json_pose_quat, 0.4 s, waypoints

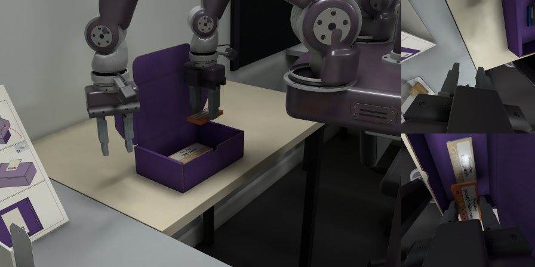R 374 65 123, -1 -2 -100, 98 -17 -1, 44. L 399 376 152, 0 0 -100, -67 -74 0, 36. Base. Camera -163 1014 543, 46 -79 -40, -87 -50 -1
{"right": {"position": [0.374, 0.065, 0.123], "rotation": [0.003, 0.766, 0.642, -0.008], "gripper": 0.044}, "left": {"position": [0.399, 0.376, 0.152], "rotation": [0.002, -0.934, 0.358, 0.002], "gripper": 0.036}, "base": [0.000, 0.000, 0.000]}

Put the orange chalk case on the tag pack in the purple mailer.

{"right": {"position": [0.386, 0.126, 0.120], "rotation": [0.000, 0.766, 0.642, -0.003], "gripper": 0.034}, "left": {"rotation": [0.001, -0.934, 0.358, 0.002]}}
